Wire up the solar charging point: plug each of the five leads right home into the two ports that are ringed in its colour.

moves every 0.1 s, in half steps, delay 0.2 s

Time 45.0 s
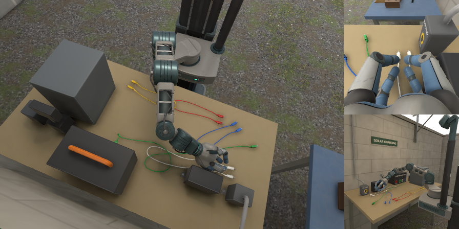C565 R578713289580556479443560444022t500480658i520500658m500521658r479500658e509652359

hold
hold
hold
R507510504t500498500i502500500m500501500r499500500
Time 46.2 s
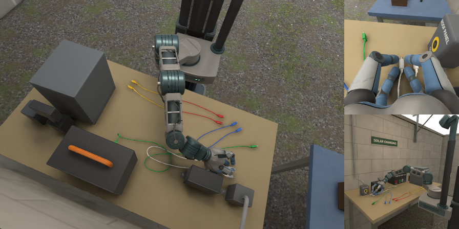C565 R587722290580557482445559440025t500478658i522500658m500522658r478500658e514657357

R500518500m500502500r498500500e501512496
Rt500505500i495500500m500497501r503500501e501506498
hold
R500514502t500505500i495500500r498500502
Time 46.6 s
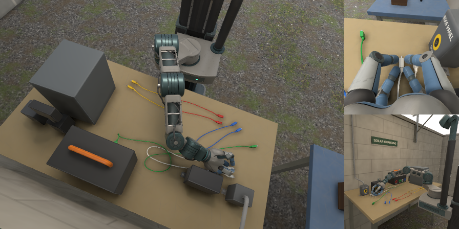C565 R587723289581556482446558440021t500478658i522500658m500518656r482500656e514658357

Rt500505500i494500500m500505501r495500501
Rt500505500i495500500
Rt500505500i494500500
Rt500505500i494500500
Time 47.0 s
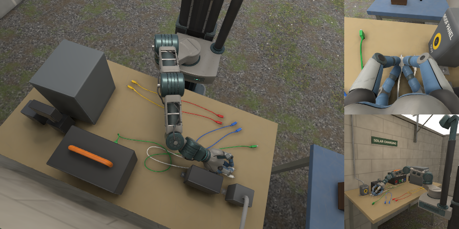C565 R587724289581556481445558440011t500485658i516500658m500515656r485500656e514658357

Rt500505500i494500500
Rt500506499i494500499
Rt500507499i493500499
Rt500508499i492500498
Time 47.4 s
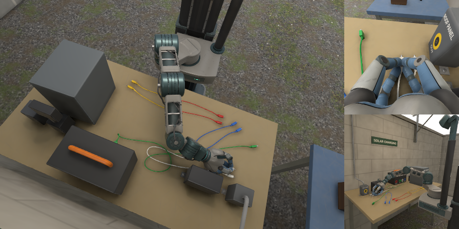C565 R587724289580557481445558440007t500489659i511500659m500515655r485500655e514658357

Rt500508498i491500498
Rt500506497i491500496m500500501r499500501
Rt500510494i485500492m500495499r505500499
Rt500513492i481500489m500491496r509500496
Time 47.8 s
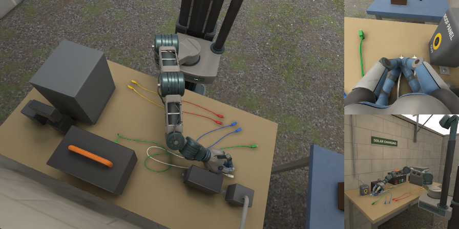C565 R587724289580557481445558440005t500491660i511500661m500515655r485500655e514658357

Ri481500489m500491496r509500496
Rt500513493
hold
R503506503
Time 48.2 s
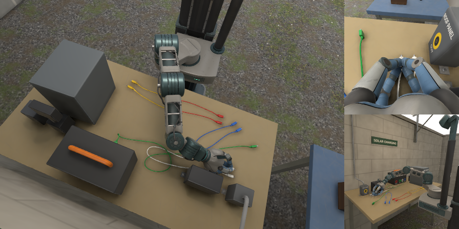C565 R587724289580557481445558440003t500492659i510500660m500514655r486500655e514658357

R503500503
R503494503
R502488501
R500478500t500512494i483500491m500493497r507500497
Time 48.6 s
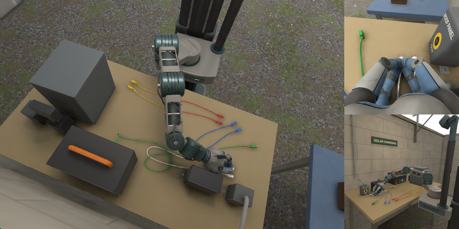C565 R587723290580557482445558440003t500492659i510500660m500514655r486500655e514657357

R498472500i482500490m500492496r508500496
R500466500t500513493m500491496
R500462500
R500468500
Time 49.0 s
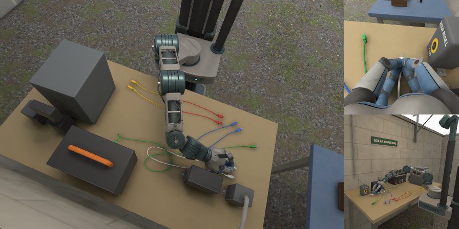C565 R587718290580557482445559440003t500492659i510500660m500514656r486500655e514654358

hold
hold
R500500500
hold
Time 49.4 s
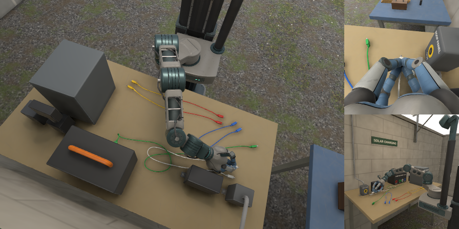C565 R587714290580557482445559440003t500492659i510500660m500514656r486500655e514652358

R487498505500504500500
R467494516500512502500
R439490527501520504500e464464564
R416488535501528504500
R402492538500534500500
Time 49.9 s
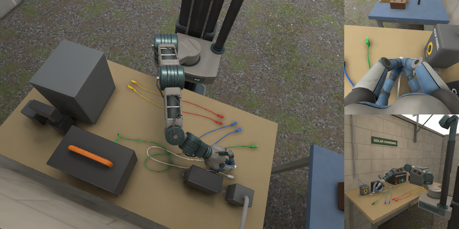C565 R582713292579557477441558444003t500492659i510500660m500514656r486500655e510647366

R398496537497536497500
R395498534497536495500
R392500530494536493500
R394502528494536491500e460484572
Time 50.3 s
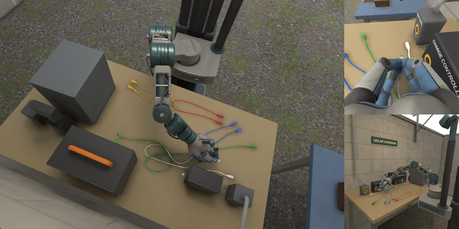C565 R561711299571556457429558460003t500492659i510500660m500514656r486500655e500637384

R394502528493536489500
R394500528495538489500
R396500527497540488500
R396498529497542488500
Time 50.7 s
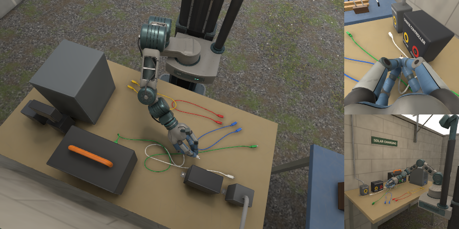C565 R537711305560549437425562477003t500492659i510500660m500514656r486500655e492634398

R394494530499544488500e483484558
R396492529502544489500
R398488531504546491500
R399488533509546494500
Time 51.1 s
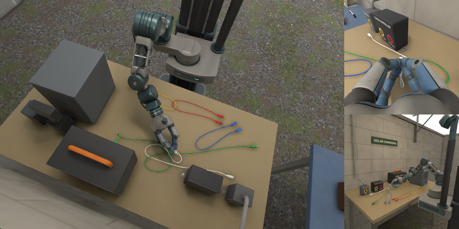C565 R514710311540544420427569501003t500492659i510500660m500514656r486500655e487630410

R399486533510546498500
R398486531510546500500e515466546
R400488530513544503500e518470541
R398492529514542507500e516476531
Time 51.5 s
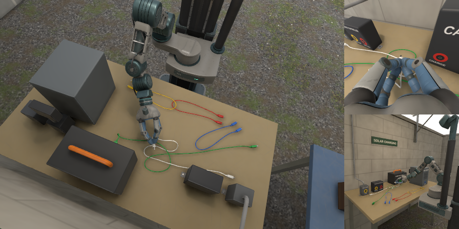C565 R491708318513547413435571528003t500492659i510500660m500514656r486500655e489622421

R395496526513540509500e511486520
R394506520509536510500
R395514515505530511500
R401522510503522512500
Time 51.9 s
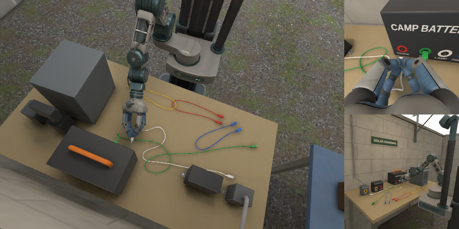C565 R468707324485554417444565552003t500492659i510500660m500514656r486500655e490619425

R419524505500516508500
R439522503498510507500
R457516500497506505500
R473510500499504502500
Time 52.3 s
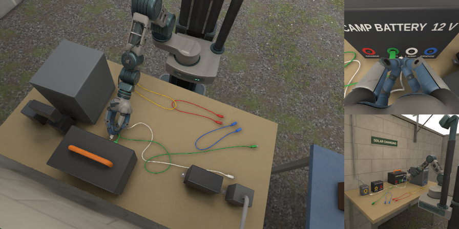C565 R448711326470553421449561561003t500492659i510500660m500514656r486500655e485623422

R489504498
hold
hold
hold
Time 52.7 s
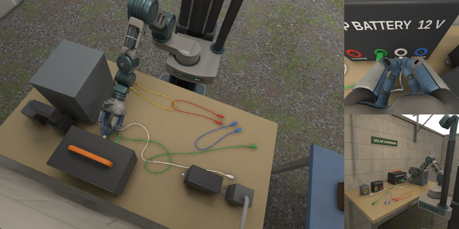C565 R443713326467552421449561561003t500492659i510500660m500514656r486500655e483624420

R500500498500502502500
R499500494
R498500492502502500500
R498500492
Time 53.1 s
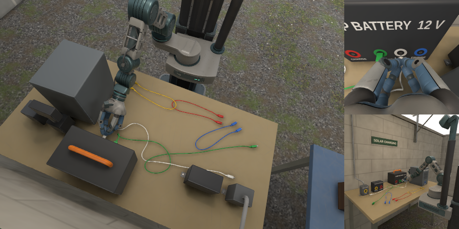C565 R443713325466552421449560562003t500492659i510500660m500514656r486500655e484624420

R498498492
R499500494
R497500495
R497500495
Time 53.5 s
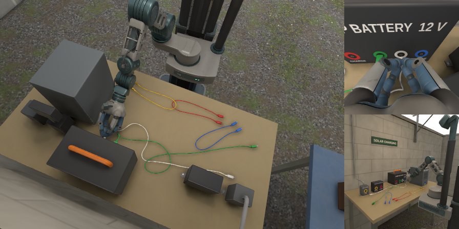C565 R442713324466553422450560562003t500492659i510500660m500514656r486500655e484625419

hold
Rt500510495i486500492m500496498r504500498
Ri486500493
hold
R500500498
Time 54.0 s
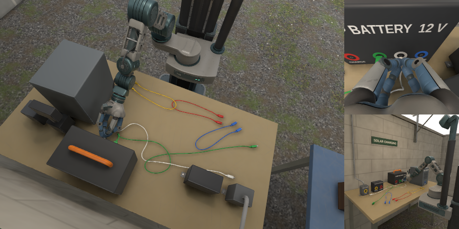C565 R442713323466553422450560562003t500492659i510500660m500514656r485500656e483625418

Rt500510495
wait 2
R498500492
R497500486
R494500485
R494500483
R493498481
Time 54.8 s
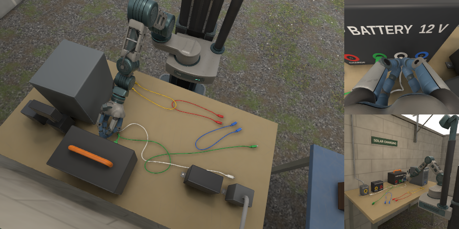C565 R442713322466553422450560563004t500492659i510500660m500514656r485500655e483625417

R493498479r504500499
hold
hold
hold
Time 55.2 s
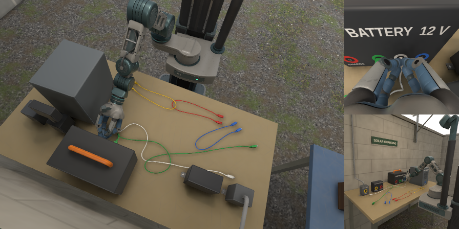C565 R441713321466553423450560563003t500492659i510500660m500514655r485500655e483626416

hold
R498500492t500508496i488500493m500497499
R499500494t500500497i497500495m500501500r500500501
R499500496t500491498i507500497m500505501r496500502
Rt500488499i510500498m500506502r494500502
R500500498t500490500m500506502r494500502
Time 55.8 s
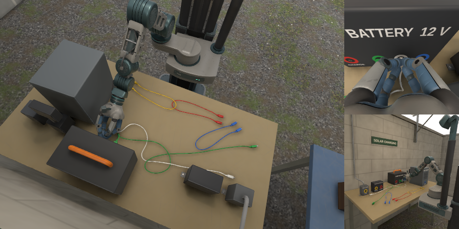C565 R441713321466553422450560563006t500490659i511500659m500515656r485500656e483625417

R500500500t500495500i505500500m500505502r494500502
R501492504
R501484506m500501500r499500500
R502474510m500499500r501500500
